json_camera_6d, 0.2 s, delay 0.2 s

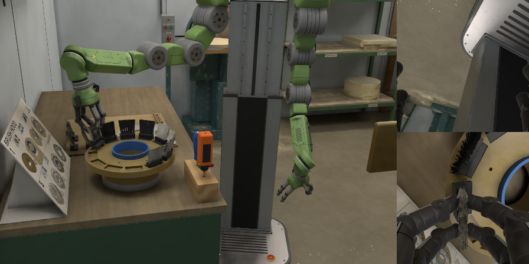R -374 -14 1519, 17 91 37, 94 -4 -34, 2, tips 19 -8 146, 18 9 146, -18 9 146, -18 -9 145. L 448 275 1974, 4 59 81, -93 31 -18, 126, tips 18 74 147, 18 -74 147, -18 -74 147, -18 74 147. Base. Camera 1577, 2 -93 -37
{"right": {"position": [-0.374, -0.014, 1.519], "rotation": [0.296, -0.410, 0.863, 0.940, -0.037, -0.340], "gripper": 0.002, "thumb": [0.019, -0.008, 0.146], "index": [0.018, 0.009, 0.146], "middle": [-0.018, 0.009, 0.146], "ring": [-0.018, -0.009, 0.145]}, "left": {"position": [0.448, 0.275, 1.974], "rotation": [0.356, 0.747, -0.562, -0.934, 0.307, -0.183], "gripper": 0.126, "thumb": [0.018, 0.074, 0.147], "index": [0.018, -0.074, 0.147], "middle": [-0.018, -0.074, 0.147], "ring": [-0.018, 0.074, 0.147]}, "base": [0.000, 0.000, 0.000]}

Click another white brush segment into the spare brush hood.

{"right": {"position": [-0.372, -0.002, 1.519], "rotation": [0.296, -0.407, 0.864, 0.940, -0.035, -0.338], "gripper": 0.000, "thumb": [0.019, 0.021, 0.128], "index": [0.017, -0.033, 0.115], "middle": [-0.019, -0.032, 0.115], "ring": [-0.019, 0.029, 0.118]}, "left": {"position": [0.448, 0.275, 1.974], "rotation": [0.356, 0.747, -0.562, -0.934, 0.307, -0.183], "gripper": 0.126, "thumb": [0.018, 0.074, 0.147], "index": [0.018, -0.074, 0.147], "middle": [-0.018, -0.074, 0.147], "ring": [-0.018, 0.074, 0.147]}, "base": [0.000, 0.000, 0.000]}
